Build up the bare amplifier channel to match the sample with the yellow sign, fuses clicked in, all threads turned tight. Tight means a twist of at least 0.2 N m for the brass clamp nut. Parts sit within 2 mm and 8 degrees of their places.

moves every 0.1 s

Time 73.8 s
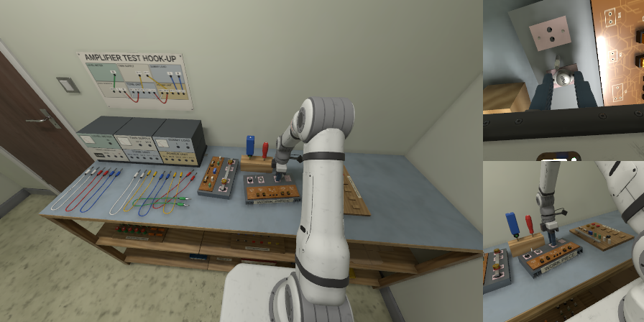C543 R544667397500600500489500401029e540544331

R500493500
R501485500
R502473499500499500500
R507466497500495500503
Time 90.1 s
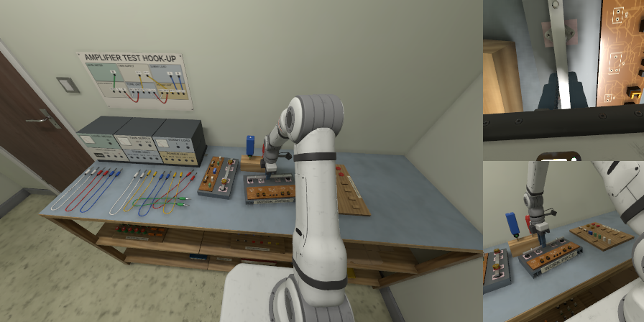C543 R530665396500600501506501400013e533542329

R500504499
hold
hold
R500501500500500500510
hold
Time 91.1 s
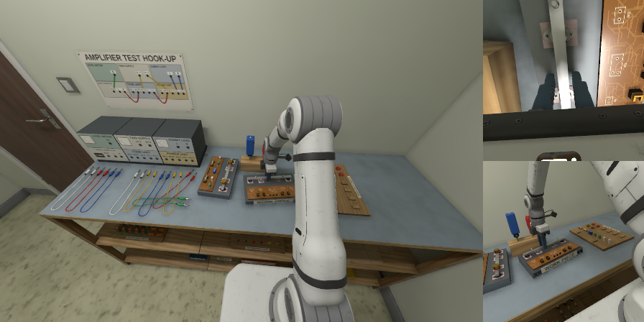C543 R530666396500600501506501400023e533542330

R500485500
R502474500
R507469500500500500515
R524477499499501500500
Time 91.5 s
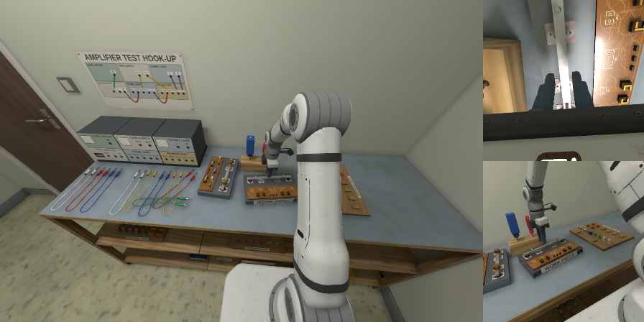C543 R531656396500600501506501400023e534538325

R541489498499502500500
R551497499500502500500
R552499499500502500500
R551500498500502500500
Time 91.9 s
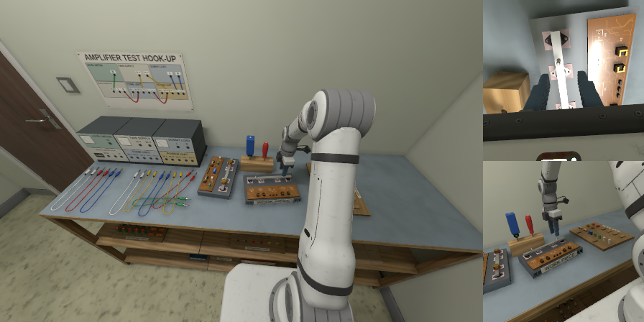C543 R549654396500600501504501400038e543537323

R552500499500502500500
R552500499500502500500
R552500500500502500500
R552500502500502499500
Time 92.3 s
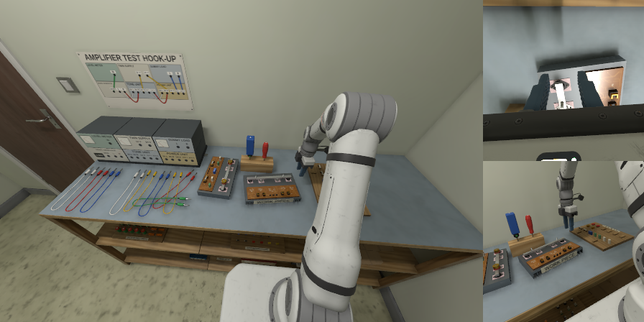C543 R571653395499600501501501400038e554539324

R552500505500502499500
R551500507500502500500
R551501508500502500500
R551500510500502499500
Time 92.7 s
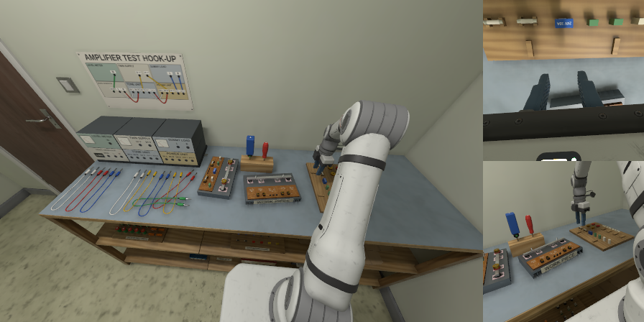C543 R594654398499600501498501400038e565545326

R550500511500502499500
R550500512500502500500
R551500512500502500500
R551501512500502499500
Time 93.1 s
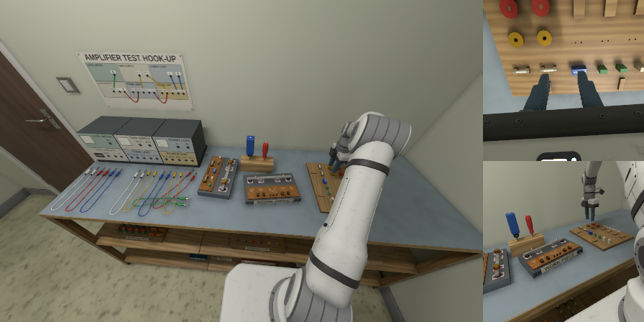C543 R616653403499600500495500400038e577556331

R549503512500502499500
R543513511500502500500
R535524509
R520526505500501499500
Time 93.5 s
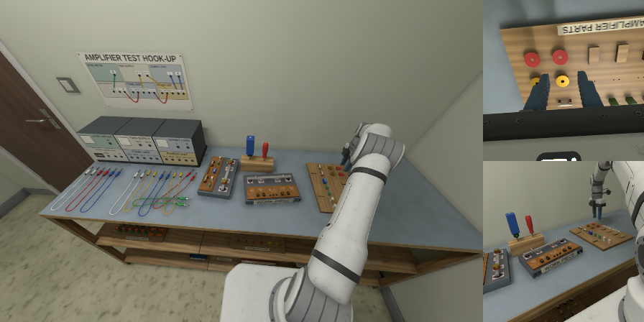C543 R636657407499600500492500400038e588573335

R507521501
R500512500
R499506500
hold
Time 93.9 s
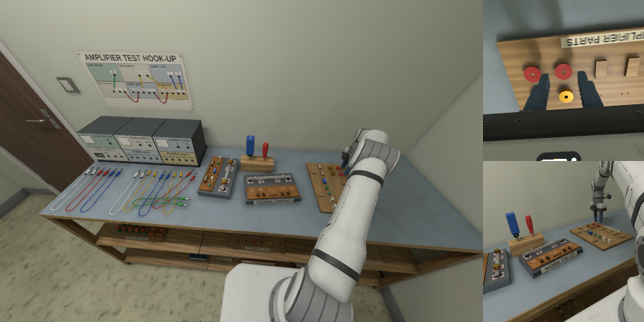C543 R640665408500600500491500400038e589577337

hold
hold
hold
R500505500
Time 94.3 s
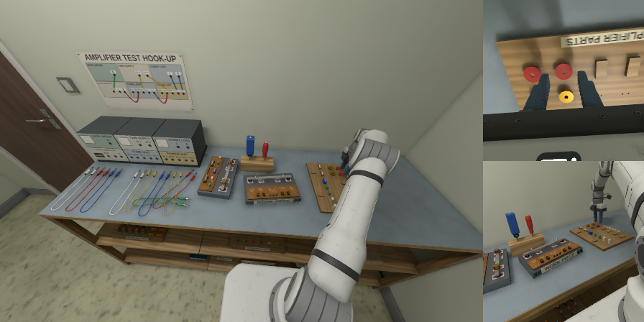C543 R640666408500600500491500400038e589577337

R500509499501500500500
R500512499
R500512499
R499511500
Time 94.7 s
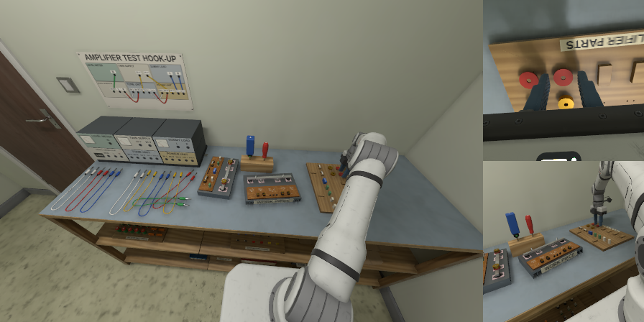C543 R640671408500600501491501400038e590579337

R499507500
hold
R500501500
R500500500500500500484
